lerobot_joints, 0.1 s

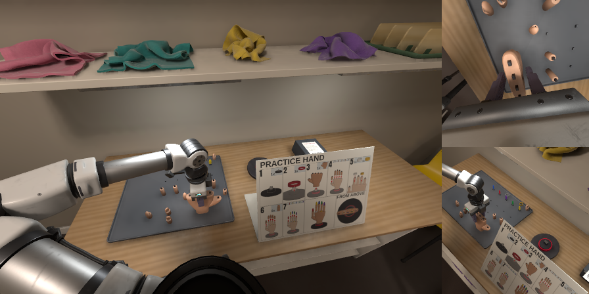R joints -70 106 94 136 81 75 -155, 572 11 101, 0 -1 -100, 100 0 0, 44. Torso joints 631. Base. Camera 253 -13 629, 73 -12 -67, -16 -99 0
{"j1.pos": -70.0, "j2.pos": 106.1, "j3.pos": 94.2, "j4.pos": 136.4, "j5.pos": 81.4, "j6.pos": 75.4, "j7.pos": -154.6, "grip.pos": 40, "t1.pos": 630.9, "forward.pos": 0.0, "left.pos": 0.0, "turn_left.pos": 0.0}

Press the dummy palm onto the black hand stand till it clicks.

{"j1.pos": -70.0, "j2.pos": 106.1, "j3.pos": 94.2, "j4.pos": 136.4, "j5.pos": 81.4, "j6.pos": 75.4, "j7.pos": -154.6, "grip.pos": 5, "t1.pos": 630.9, "forward.pos": -0.1, "left.pos": 0.0, "turn_left.pos": 0.0}
